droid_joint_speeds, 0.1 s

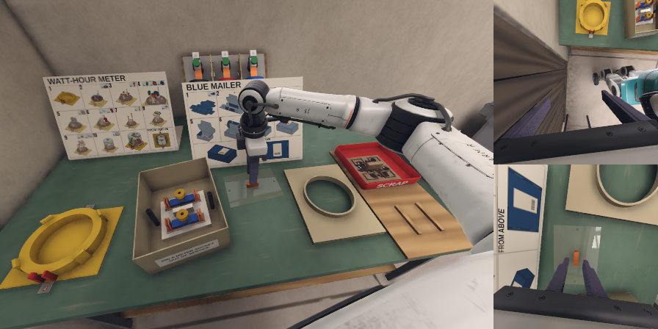R joints 83 35 -84 86 -96 91 -28, 518 -182 56, 0 0 -100, -98 19 0, 34. L joints 150 -8 74 98 27 98 76, 139 506 413, 0 0 -100, 0 -100 0, 128. Torso joints 379. Base. Head -20 44. Camera 147 -29 492, 68 -25 -69, -34 -94 0

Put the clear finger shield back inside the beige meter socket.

[-0.02, 0.00, -0.01, -0.01, -0.01, -0.03, -0.12, 0.74, 0.00, -0.01, 0.00, 0.01, 0.00, 0.00, 0.00, 0.00, 0.000, 0.000, 0.000, 0.00, 0.00, 0.00]
